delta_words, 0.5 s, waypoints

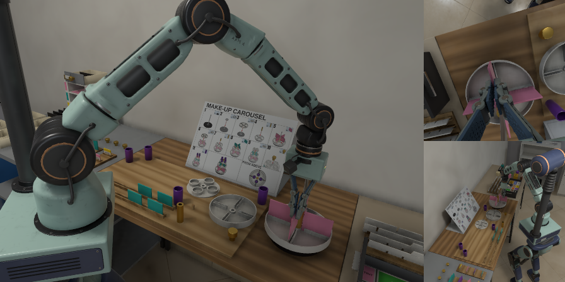R 260 501 678, 0 100 -2, -86 1 50, 3. Base. Camera 639, 2 40 91, 100 -5 0

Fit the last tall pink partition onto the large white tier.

R right 5 down 16 away 9 cw 1 close 3
